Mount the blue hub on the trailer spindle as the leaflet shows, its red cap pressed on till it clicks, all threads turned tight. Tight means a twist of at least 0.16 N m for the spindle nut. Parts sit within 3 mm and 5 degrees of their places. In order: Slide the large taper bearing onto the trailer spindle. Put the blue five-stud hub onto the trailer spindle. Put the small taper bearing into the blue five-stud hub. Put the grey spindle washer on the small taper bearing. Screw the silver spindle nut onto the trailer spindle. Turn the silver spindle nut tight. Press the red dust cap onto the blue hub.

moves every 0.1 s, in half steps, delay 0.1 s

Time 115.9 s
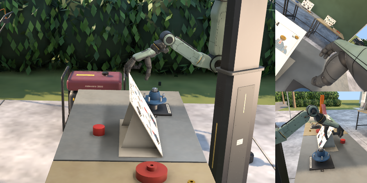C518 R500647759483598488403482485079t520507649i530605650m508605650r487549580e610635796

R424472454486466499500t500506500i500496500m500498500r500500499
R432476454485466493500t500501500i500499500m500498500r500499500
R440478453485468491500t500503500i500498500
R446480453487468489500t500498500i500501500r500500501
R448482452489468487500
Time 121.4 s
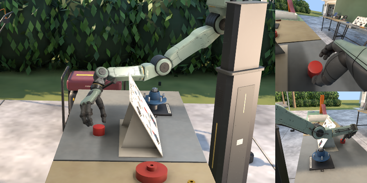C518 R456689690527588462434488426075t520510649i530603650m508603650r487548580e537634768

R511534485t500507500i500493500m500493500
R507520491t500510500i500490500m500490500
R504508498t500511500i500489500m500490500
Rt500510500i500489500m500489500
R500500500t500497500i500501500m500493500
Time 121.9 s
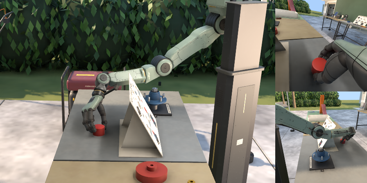C518 R458694688527588462434488426054t520519649i531592650m508591650r487548580e538634766

Rt500506499i500497499m500498499r500500499
Rt501520497i499492499m500495498r500500496
Rt502531494i499486498m500490497
Rt502531493i499486497m500488496r500500496
Rt502532493i498482497m500484496r500500497
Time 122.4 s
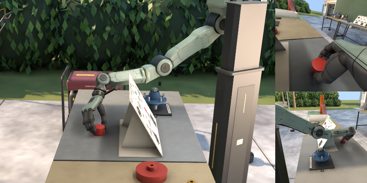C518 R458694688527588462434488426051t520520649i531591650m508591650r487548576e538634766

Rr500500497
Rr500500497
Rm499485496r500501497
Rr500501497
R500496500
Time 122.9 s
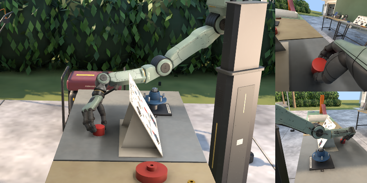C518 R458694688527588462434488426051t519520649i531591650m508590650r487549571e538634766

R500484500r500501497e500482500
R500468500e500464500
R500452500e500458500
R502448502r500502499e502462500
R502448502e502462500
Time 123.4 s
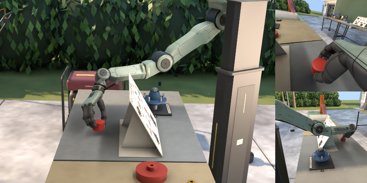C518 R458684688527588462434488426051t519520649i531591650m508590650r487551568e538626766

R500454500e500458500
R500460500e498456498
R502460500e498456498
R500460500e498456500
R500468500e498456498
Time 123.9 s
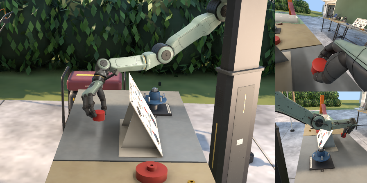C518 R458672688527588462434488426051t519520649i531591650m508590650r487552568e538614766

R500482500e498468498
R500494500
hold
hold
hold
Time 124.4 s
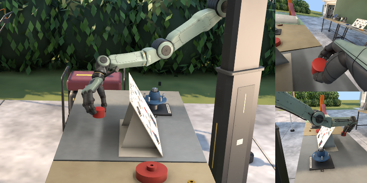C518 R458670688527588462434488426051t519520649i531591650m508590650r487552568e538610766

R502496502
R503488506
R505480512
R512476525500502500500t504532493
R521478538500504500500
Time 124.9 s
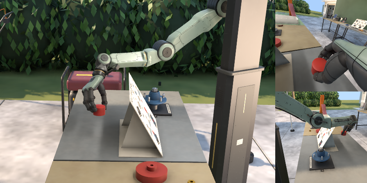C518 R459667691527588461433488426051t519520649i531591650m508590650r487552568e541616769

R524478548500504500500
R529476554500504498500
R531474558500504498500
R534474563500504498500
R540474571500506498500
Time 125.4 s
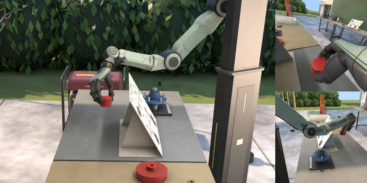C518 R467660706524589460430488430051t520520649i531591650m508589650r487552568e552631778

R549474580500506498500
R555476582500506498500
R557480583500506498500
R561484581500506498500
R565486581500506498500
